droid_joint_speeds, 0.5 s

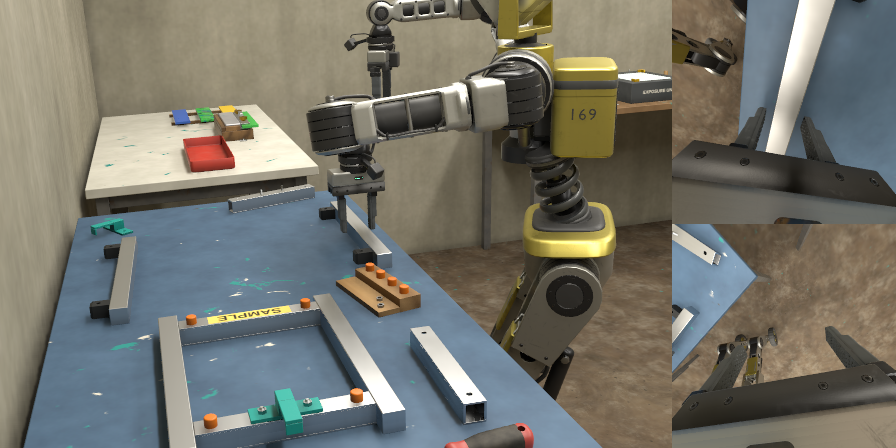R joints -26 116 29 98 113 -87 20, 404 -403 228, 0 0 -100, 0 -100 0, 110. L joints 84 21 -100 106 -99 80 25, 372 30 30, 0 0 -100, 87 49 0, 50. Torso joints 422. Base. Camera -9 1534 533, 26 -92 -31, -96 -26 -5

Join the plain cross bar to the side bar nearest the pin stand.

[0.00, 0.00, 0.00, 0.00, 0.00, 0.00, 0.00, 0.00, 0.17, 0.58, 0.11, 0.48, 0.15, 0.13, -0.14, 0.55, 0.000, 0.000, 0.000, 0.000]
